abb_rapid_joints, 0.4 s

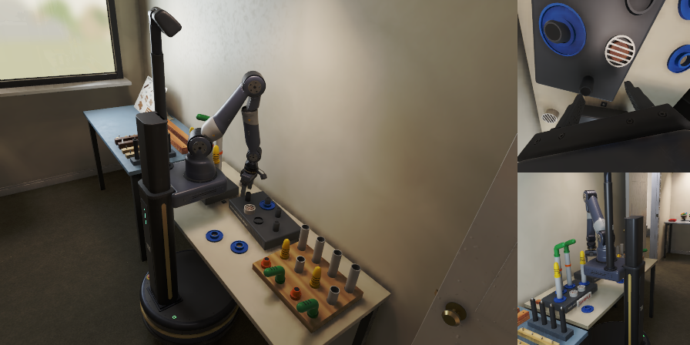R joints 30 43 127 12 16 18, 268 -107 147, -6 10 -99, -86 -50 0, 76. Torso joints 585. Base. Camera -613 -1268 1085, 55 67 -49, 80 -60 8
MoveAbsJ [30.4,43.5,126.7,12.1,16.3,17.6], vmax, fine, tool0;
g_MoveTo 76.0;
Set_torso [584.6];
Set_base [0.0,0.0,0.0];

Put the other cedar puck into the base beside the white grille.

MoveAbsJ [10.6,41.4,126.3,25.2,20.7,27.7], vmax, fine, tool0;
Set_base [-0.1,0.0,0.0];
